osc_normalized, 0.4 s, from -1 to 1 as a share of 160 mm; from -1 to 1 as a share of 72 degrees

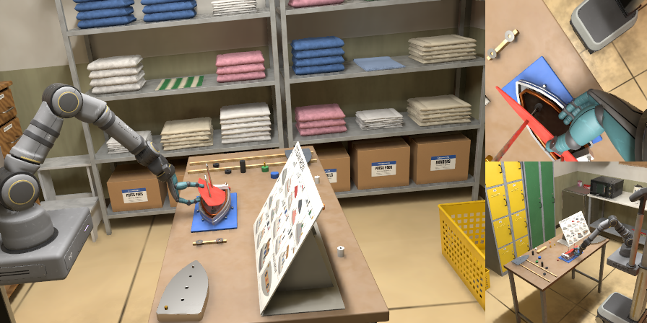R 509 251 67, 94 10 -34, -34 -3 -94, 34, tips 12 5 106, 17 51 105, 3 51 105. Base. Camera 675 -1183 728, -1 93 -36, 100 -3 -9

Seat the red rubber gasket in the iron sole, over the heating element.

[-0.153, -0.010, 0.471, 0.000, 0.000, 0.000, 1.00, 0.016, 0.076, -0.043, 0.000, 0.000, 0.000, 0.000, 0.000, 0.000, 0.000, 0.000, 0.000]
